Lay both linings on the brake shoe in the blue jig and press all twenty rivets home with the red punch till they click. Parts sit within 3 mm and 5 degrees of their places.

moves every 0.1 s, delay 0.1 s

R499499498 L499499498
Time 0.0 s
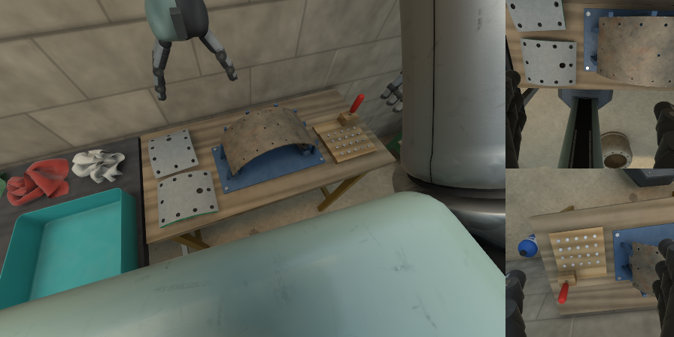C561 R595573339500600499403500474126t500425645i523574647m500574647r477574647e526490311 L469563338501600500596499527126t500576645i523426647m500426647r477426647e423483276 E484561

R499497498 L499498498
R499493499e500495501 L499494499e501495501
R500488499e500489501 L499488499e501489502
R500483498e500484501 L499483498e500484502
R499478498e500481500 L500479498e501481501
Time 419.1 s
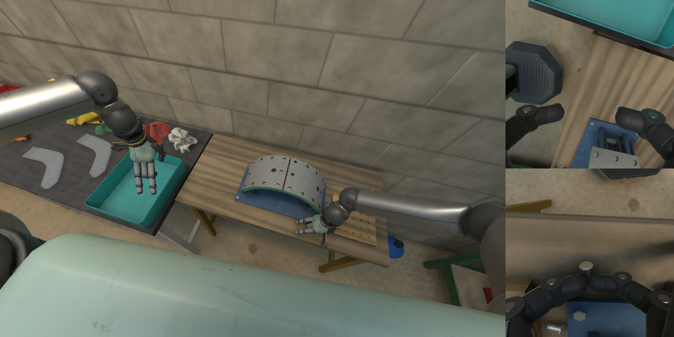C556 R568710304500600500402500519000t500489629i523587641m500506631r477584642e618589274 L412640344500600500506500600046t500533629i523397629m500469631r477398630e365554291 E510556

R500490499
hold
hold
R493490500500501502500
R482483500501502504500
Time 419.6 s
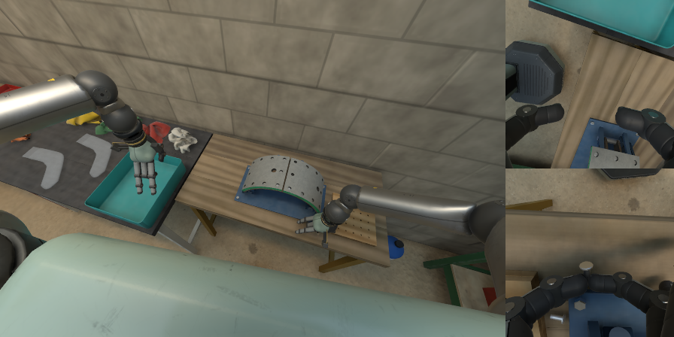C556 R567706305499600500402499519000t500489629i523586642m500506631r477579645e619588274 L412640344500600500506500600046t500533629i523397629m500469631r477398630e365554291 E510556

R463488501502504509500
R446497501502506514500e491511503
R438501501502507516500e488515503
R436499502502507517500e487517502
R438496501502507517500e487517500
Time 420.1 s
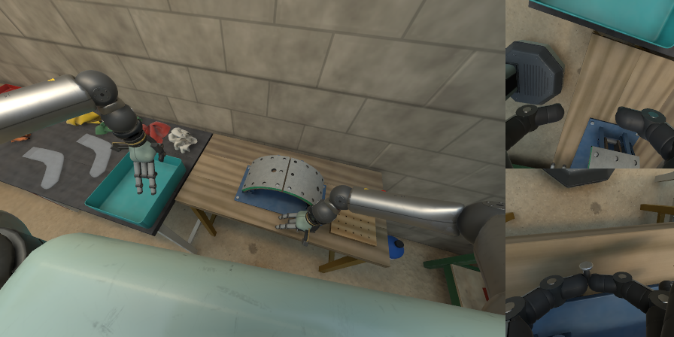C556 R538703306475597505408475529000t500489629i523586642m500506631r477579645e615593275 L412640344500600500506500600046t500533629i523397629m500469631r477398630e366554291 E510556

R437493502502508518500e487518498
R438489502502509519500e487519497
R438486502501509519500e487519496
R440482503501509519500e486519495
R441479505501510519500e485519494
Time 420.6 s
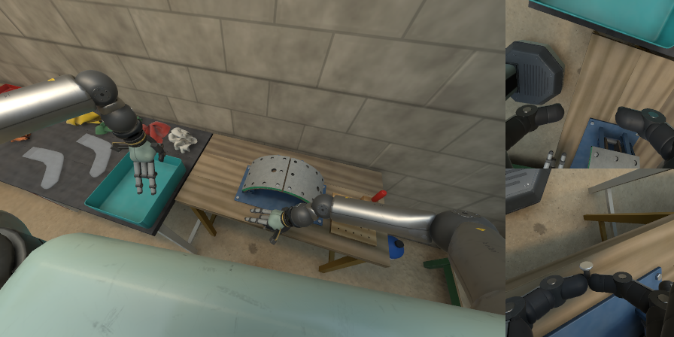C556 R504696308446583513427446542000t500489629i523586642m500506631r477579645e607603273 L412640344500600500506500600046t500533629i523397629m500469631r477398630e366554291 E510556

R443475505500511520500e485520492
R445471506500512521500e484520491
R449467509500513522500e484520490
R452463511499514523500e482521488
R456459513498516524500e481522486
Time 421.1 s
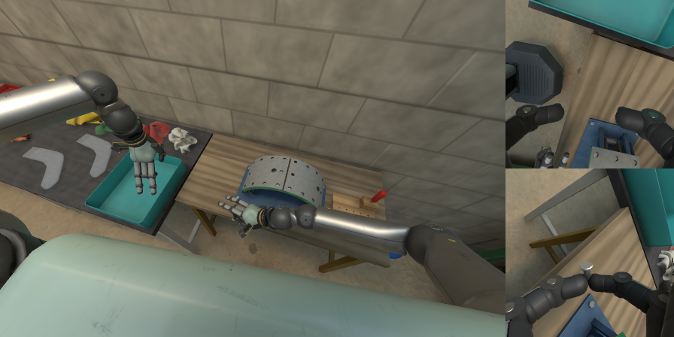C556 R474679314423557528465425556000t500489629i523586642m500506631r477579645e598614269 L412640344500600500506500600046t500533629i523397629m500469631r477398630e366554291 E510556

R460456516498517525500e479522484
R467453520498518526500e478522482
R476453522497520526500e477521480
R487455524497521525500e477520479
R497457526496522525500
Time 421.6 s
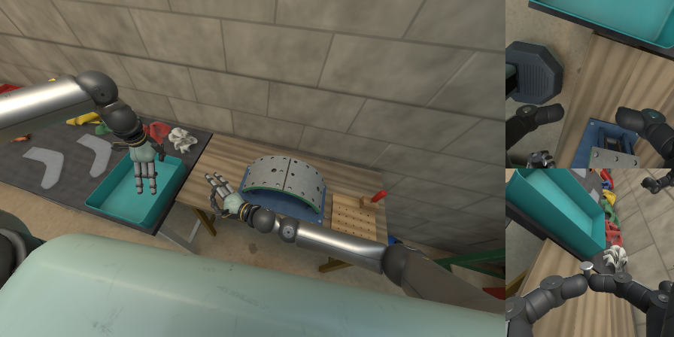C556 R458654327420522555523426563000t500489629i523586642m500506631r477579645e587626259 L412640344500600500506500600046t500533629i523397629m500469631r477398630e366554291 E510556

R508461526496523525500
R517466525496523523500
R526473524496524522500
R534479522496525521500
R542487519495526521500e476511474
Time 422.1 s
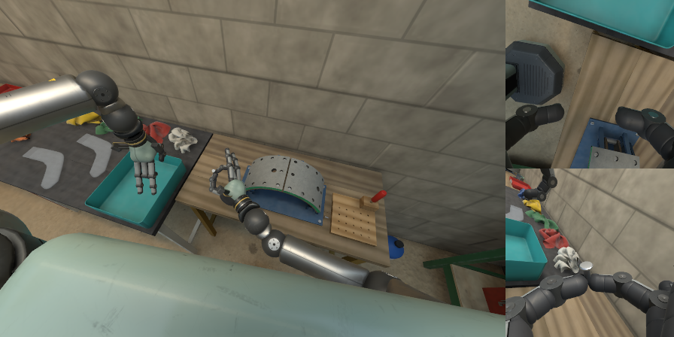C556 R469637342447499585575452546000t500489629i523586642m500506631r477579645e574634244 L412640344500600500506500600046t500533629i523397629m500469631r477398630e366554292 E510556

R549493515495527520500e477509474
R555500508495527518500e477508472
R559506502494528516500e476506470
R560512496494527514500e476504471
R559516490495526512500e478502473
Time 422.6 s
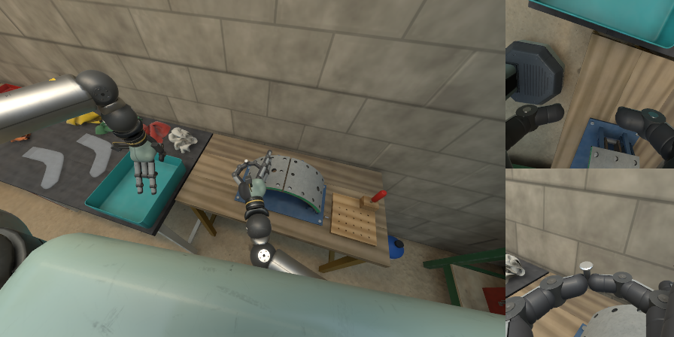C556 R500638346495499600599484505000t500489629i523586642m500506631r477579645e563638229 L412640344500600500506500600046t500533629i523397629m500469631r477398630e366554292 E510556

R558520483494526511500e478501475
R555521479494525509500
R551522477495523508500
R546521480495520506500
R537516495496514504500
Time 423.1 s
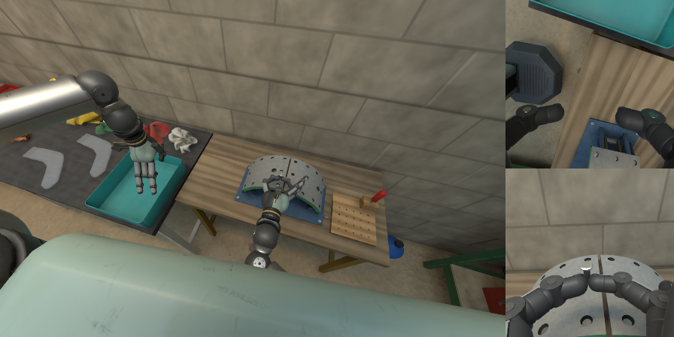C556 R530651336537512592593498463000t500489629i523586642m500506631r477579645e554637217 L412640344500600500506500600046t500533629i523397629m500469631r477398630e366554292 E510556

R527510511498508502500
R519506521e502502519
R513504521
R507501512
R502499502
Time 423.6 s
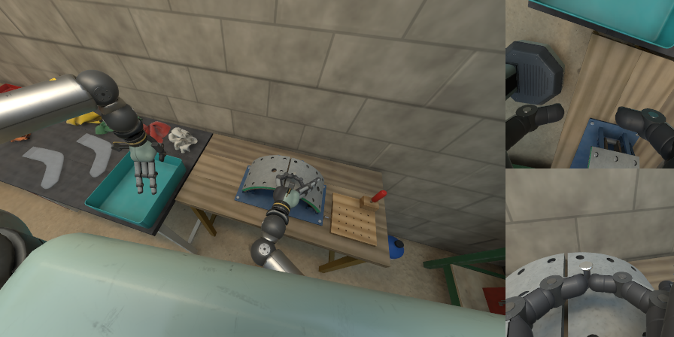C556 R540654344543514589590499456000t500489629i523586642m500506631r477579645e554638222 L412640344500600500506500600046t500533629i523397629m500469631r477398630e366554291 E510556

R500498498
hold
L503499499500499500500m500502500
L514498499500493500500t500497500m500505500
L527497499500485500500t500493500m500508500e510498517
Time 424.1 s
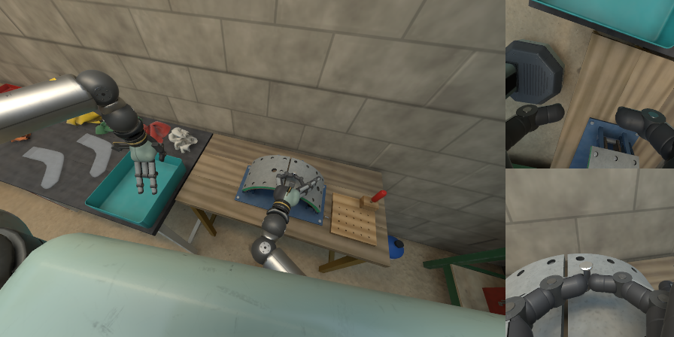C556 R540654344543514589590499457000t500489629i523586642m500506631r477579645e554638223 L414640344501600500502500600043t500532629i523397629m500471631r477398630e367554293 E510556

L542496499500477500500t500490500m500510500e517494527
Re499500501 L553495499500470500500t500495500m500505500e526488535
Re499501500 L558496498499468501500t500497499m500505500e532481539
L557496499500467501500t500498499e538475539
L557495499500467500500t500498500e542471536
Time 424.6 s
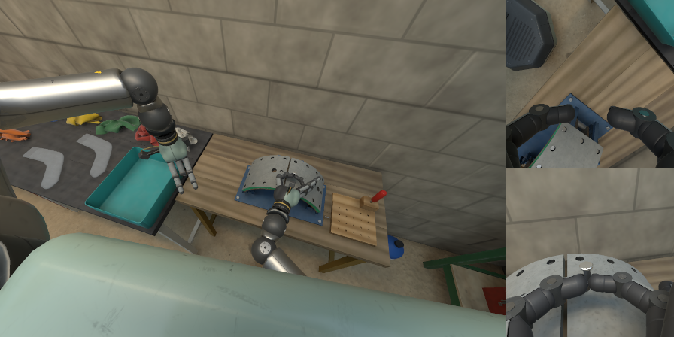C556 R540654344543514589590499456000t500489629i523586642m500506631r477579645e554638223 L441639344500600500451500587026t500524629i523397629m500480631r477398630e382546311 E510556

L557495499500467500500t500497500e546474534
L556496498500467500500t500500499m500501500e549479530
L557497498500466500500t500498498i500502501m500505498r500502502e550486527
Rt500505497m500489493r500499500 L558496499500467500500t500497500i500501500m500500501r500499500e550495524
L558496499500468499500t500498500m500502499r500501500e552496520
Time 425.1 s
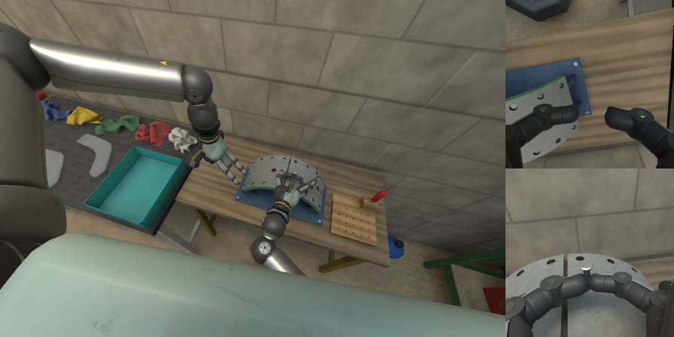C556 R539654344543514589590499456000t500489629i523586642m500506631r477579645e553638223 L472637344499600500410499543021t500522628i523399630m500484630r477398630e408536327 E510556

L558496499500467499500t500498501i500498499m500498501r500499499e554493516
L558496499501467500500r500498498e553498513
L558496499501467500500e555498509
L557496499500467499500e556496504
L558496499500467499500
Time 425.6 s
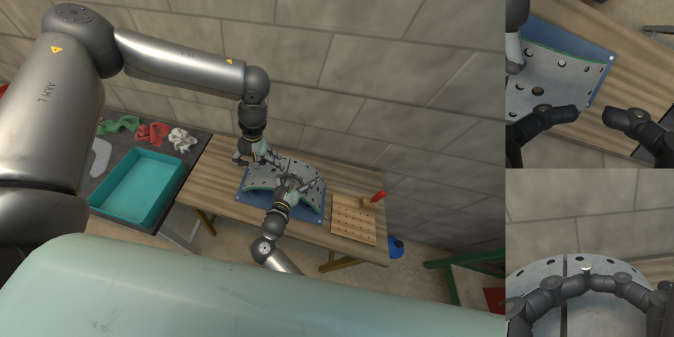C556 R539654344543514589590499456000t500489629i523586642m500506631r477578645e553638222 L504636344500600500402500483020t500520629i523397629m500482631r477399631e438533332 E510556

L558496498501467499500e555504498
L558496499501467500500e556502494
L555496499501468500500e553504491
L548499498500472499500e546509490
L536503499501479499500
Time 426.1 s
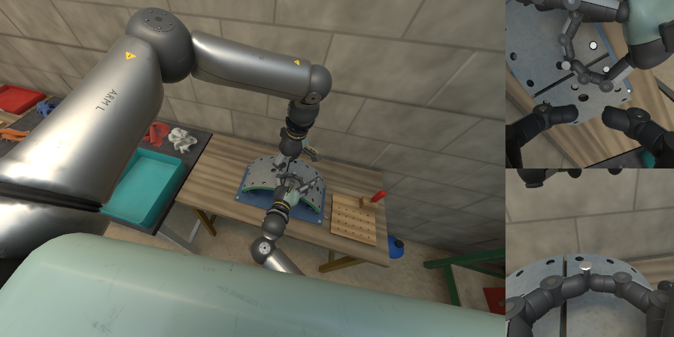C556 R539654344543514589590499456000t500489629i523586642m500506631r477578645e552638223 L533634344500600500428499431020t500520629i523397629m500482631r477399631e466536329 E510556

L520510500501488499500
L507517500
L499519500
L498517499500500500500
L499510499
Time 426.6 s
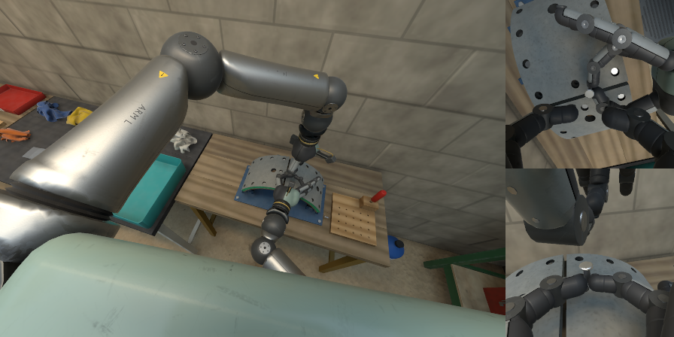C556 R539654344543514589590499457000t500489629i523586642m500506631r477578645e553638222 L539642344500600500436500423020t500520629i523397629m500482631r477399631e473542327 E510556

hold
hold
L499499499
hold
hold
L498500499
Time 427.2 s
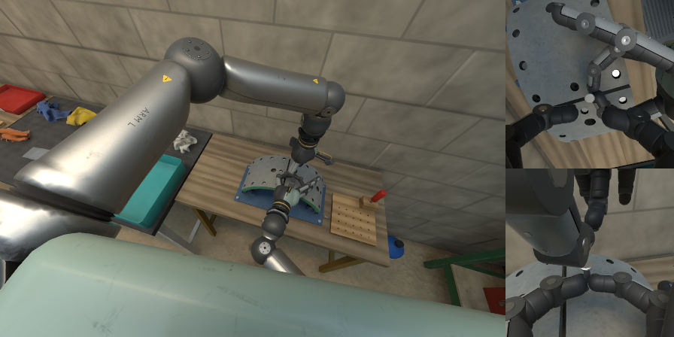C556 R539654344543514589590499457000t500489629i523586642m500506631r477578645e553638223 L539643344500600500436500423020t500520629i523397629m500482631r477399631e473543327 E510556

hold
hold
hold
L499507500498500499500
L499514502496500499500
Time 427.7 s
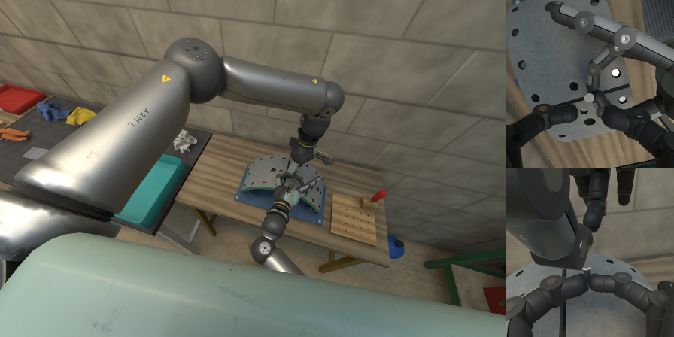C556 R539654344543514589590499457000t500489629i523586642m500506631r477578645e553638223 L539645344500600499436499423020t500520629i523397629m500482631r477399631e473544328 E510556

L499515502497500499500
L499511500
L499505499
hold
hold
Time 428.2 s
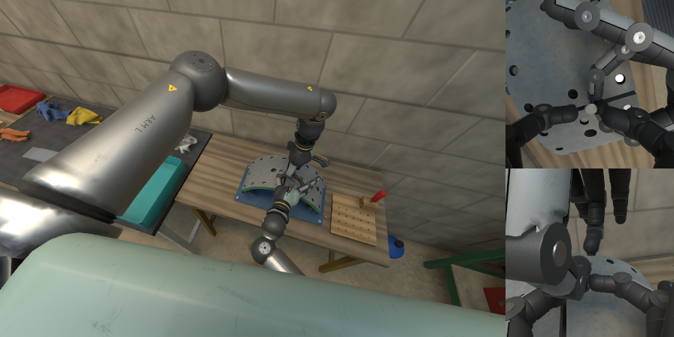C556 R539654344543514589590499457000t500489629i523586642m500506631r477578645e553638222 L538650345501600496436498423020t500520629i523397629m500482631r477399631e473548327 E510556

hold
hold
L499500499
L499501499
L499502499
L500502499500499501500
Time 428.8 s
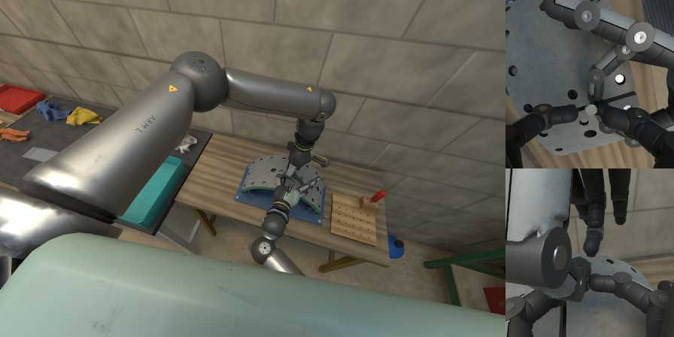C556 R539654344543514589590499457000t500489629i523586642m500506631r477578645e553638222 L538651345501600496436498423020t500520629i523397629m500482631r477399631e473548327 E510556

hold
L499499498500500500500
hold
hold
Lt500498500m500502500r500498498
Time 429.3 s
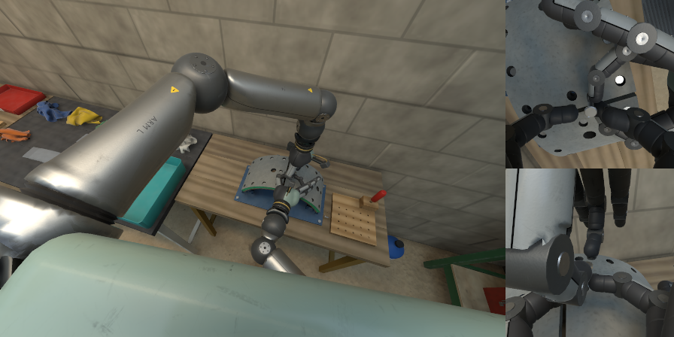C556 R539654344543514589590499457000t500489629i523586642m500506631r477578645e553638222 L538651345500600496436497423020t500520629i523397629m500482631r477399631e474549327 E510556

Lt500495500m500505500
Lm500505500
Lt500496500m500505500
Lt500496500m500505500
Lm500505500
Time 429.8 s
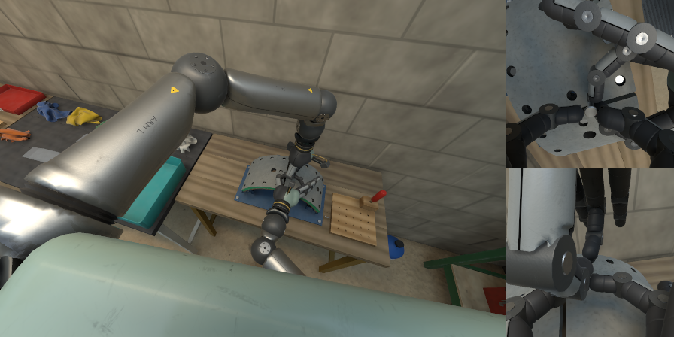C556 R539654344543514589590499457000t500489629i523586642m500506631r477578645e553638222 L538651345500600496436497423009t500515629i523397629m500488631r477400631e474549327 E510556

Lt500496500m500505500
Lt500500499m500502499
Lt500498498i500502501m500504497r500499499
Lt500498497i500505504m500505496r500502502
Lt500496498i500506505m500506497r500504504
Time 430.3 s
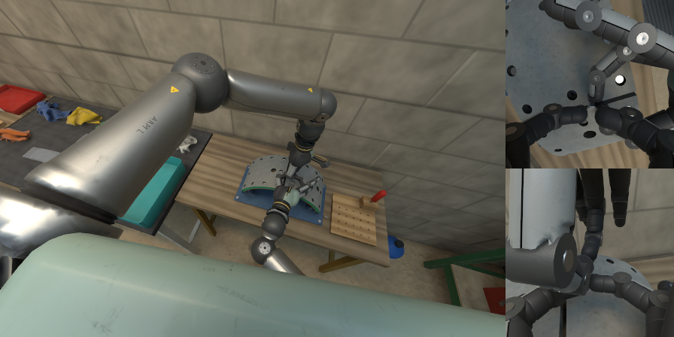C556 R539654344543514589590499457000t500488630i523586642m500506631r477578645e553638222 L538651345500600496436497423006t500514629i523400631m500491630r477401632e474549327 E510556

Lt500497498i500506505m500505498r500505504
Li500506505r500504503
Li500507505r500504503
hold
Li500504503r500503502
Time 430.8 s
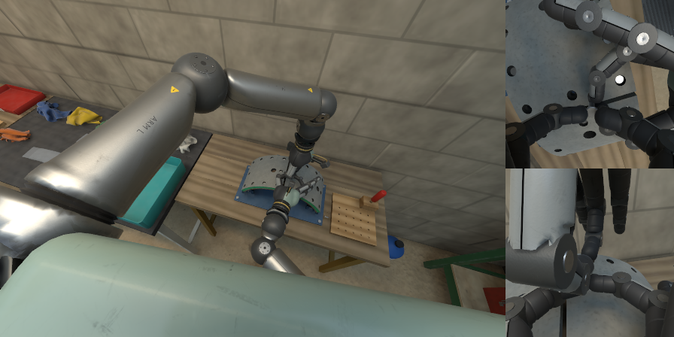C556 R539654344543514589590499457000t500488630i523586642m500506631r477578645e553638222 L538651345500600496436497423006t500514629i523409638m500490630r477407637e474549327 E510556

Li500504502
hold
L500500498i500501501r500502501
Li500502501r500503502
hold
Li500500499r500503502
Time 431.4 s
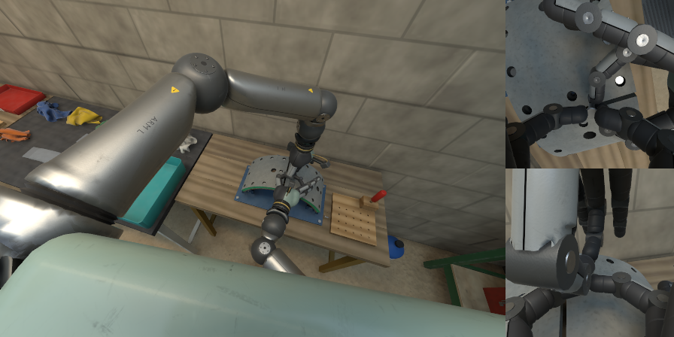C556 R539654344543514589590499457000t500488630i523586642m500506631r477578645e553638222 L539651344500600496436497423006t500514629i523413641m500490630r477411639e474549327 E510556

Li500501500r500501501
Rt500505498m500492495r500499500
Rt500504498m500494496
Rt500503499i500502499m500495497r500503499 Lr500498498
Ri500504497m500496497r500507497
Rt500502499i500506496m500497498r500509496
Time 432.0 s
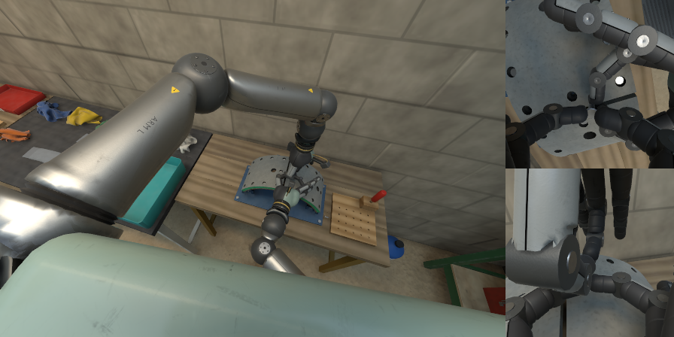C556 R539654344543514589590499457000t500488630i523587641m500505630r477579644e553638222 L539651344500600496436497423006t500514629i523415641m500490630r477412640e474549327 E510556

Ri500507495r500509495 Lr500502501
Ri500509493m500498499r500509495 Lr500504502
Ri500508494r500507495
Rr500506496
Rt500501499i500502498m500499499r500501499
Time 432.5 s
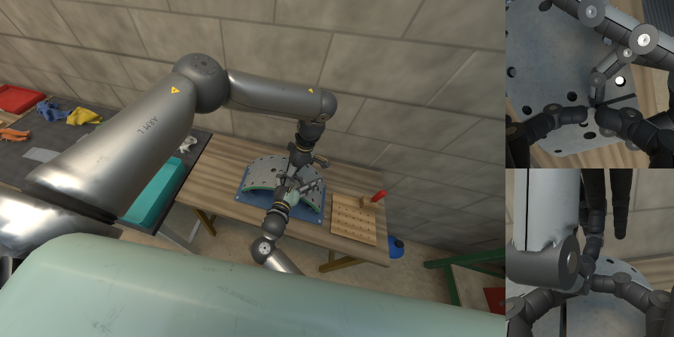C556 R539654344543514589590499457000t500488630i523595636m500506631r477592638e553638222 L539651344500600496436497423006t500514629i523415641m500490630r477414641e474549327 E510556

Rt500500501i500497502m500499500r500497502
Rt500499500m500501500
Ri500496503
Rt500498500m500502500
Rt500498500m500502500
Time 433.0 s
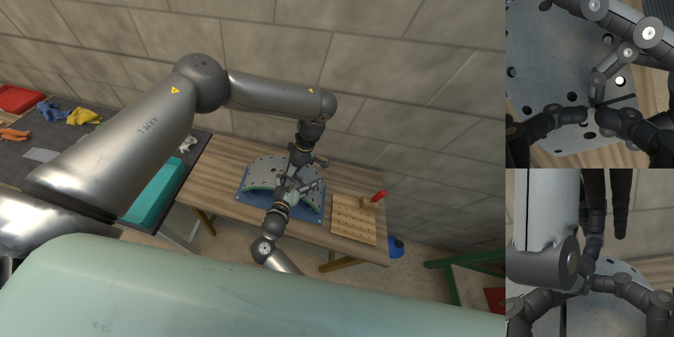C556 R539654344543514589590499457001t500487630i523592638m500506631r477590639e553638222 L539651344500600496436497423006t500514629i523415641m500490630r477414641e474549327 E510556

Rt500494500i500501500m500506500
Rt500490499i500507495m500510500r500506496 L499499499
Ri500508493m500510500r500509493
Rt500496500i500505496r500510493
Rt500501500i500504497r500507494
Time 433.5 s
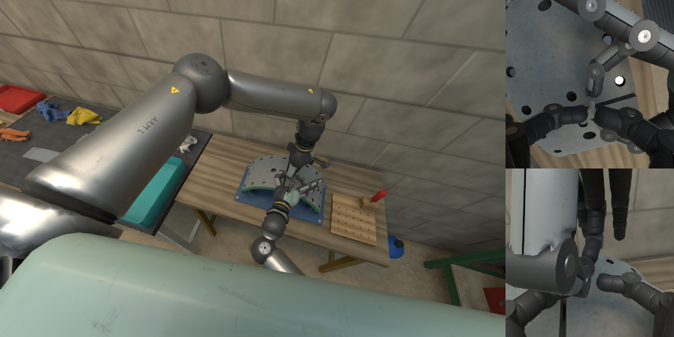C556 R539654344543514589590499456020t500479629i523596635m500516631r477596634e553638223 L538651344500600496436497423005t500514629i523415641m500491631r477414641e474549327 E510556

Rt500501500i500507494
Rt500501500i500504496r500503498
Ri500503497
hold
hold
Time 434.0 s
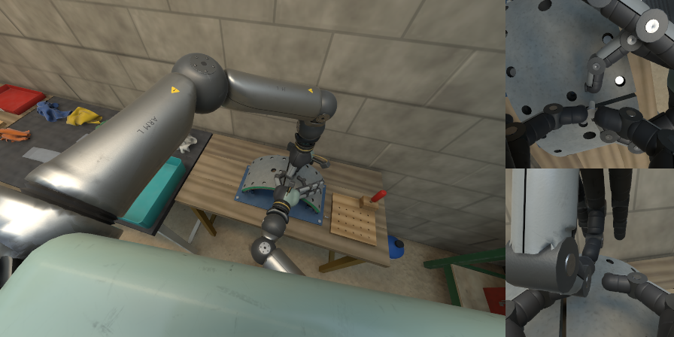C556 R539654344543514589590499457021t500479629i523602630m500519631r477603629e553638222 L539651344500600496436497423005t500514629i523415641m500491631r477414641e474549327 E510556

hold
hold
R498499499
hold
Lt500497499m500506497
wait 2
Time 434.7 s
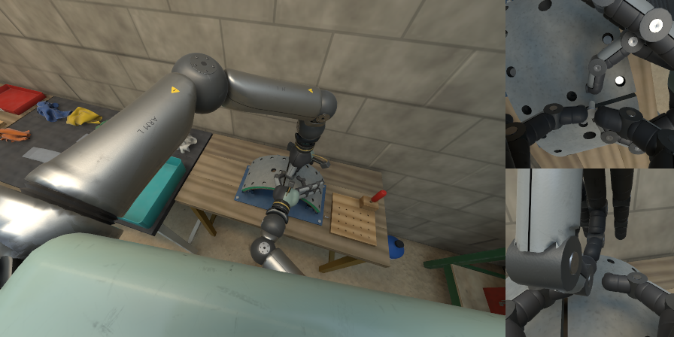C556 R539654344543514589590499457021t500479629i523602629m500519631r477603629e552638223 L539651344500600496436497423005t500514629i523415641m500491631r477414641e474549327 E510556

L499492499
L499486499
L499484499
L499487499
L499492499
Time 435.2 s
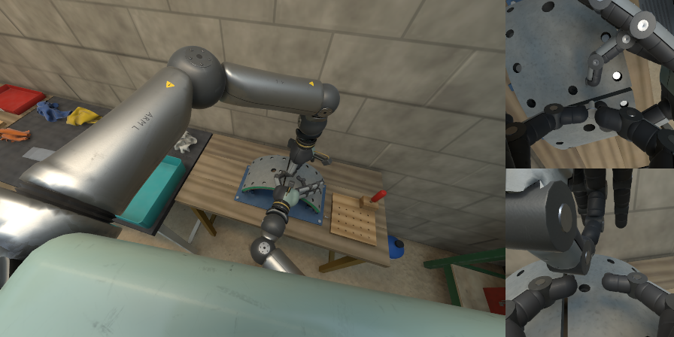C556 R539654344543514589590499457021t500479629i523602629m500519631r477603629e553638223 L538646345500600496436497423005t500514629i523415641m500491631r477414641e473546328 E510556

hold
hold
hold
R493497485t500499500m500501500
R485495470499501502500
R479498462497507509500
